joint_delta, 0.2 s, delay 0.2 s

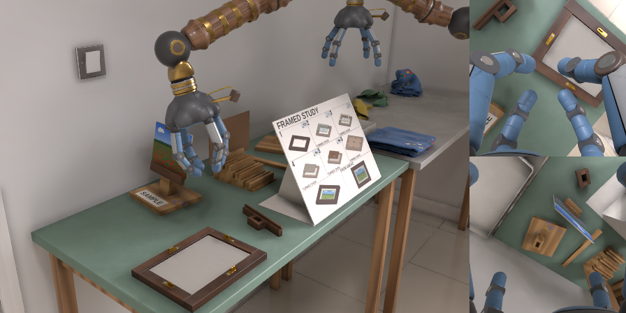R joints 37 64 -65 97 65 -115 -41, 717 -196 1131, 0 0 -100, 0 100 0, 195, tips 0 -110 179, 109 0 179, 0 109 179, -109 0 179. L joints -1 90 114 78 -110 -78 -76, 590 604 989, -28 -11 -96, -96 9 27, 46, tips 0 30 179, 34 0 179, 0 -35 179, -34 0 179. Torso joints 457. Base. Camera -210 1306 1433, 66 -65 -37, -70 -71 0

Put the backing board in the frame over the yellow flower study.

R500501502501502499501500t500500500m500500500r500500500 L439524494515551469876482t500492499i489500499m500511499r511500499 T498 B500500500
